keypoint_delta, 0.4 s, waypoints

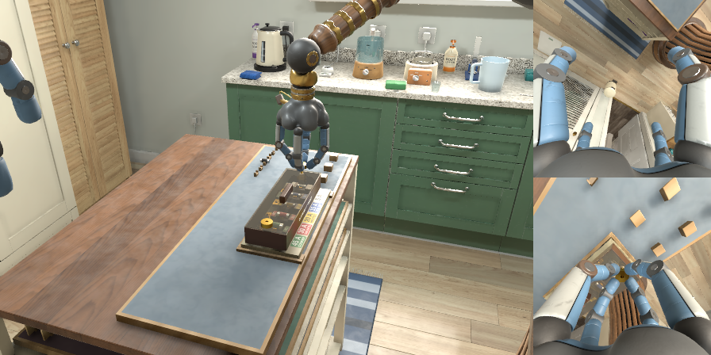R 85 550 1134, 1 100 0, 97 -1 -25, 21, tips 0 -19 179, 20 0 178, 1 21 179, -21 0 178. L -296 153 355, 0 100 0, 49 0 87, 195, tips 0 110 179, 110 0 179, 0 -110 179, -110 0 179. Base. Camera 664, -1 46 89, 100 2 0

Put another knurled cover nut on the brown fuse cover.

R500506500515501497485501504t500505497i495500497m501493496r504499498 L500500500500500500500500500 B500500500
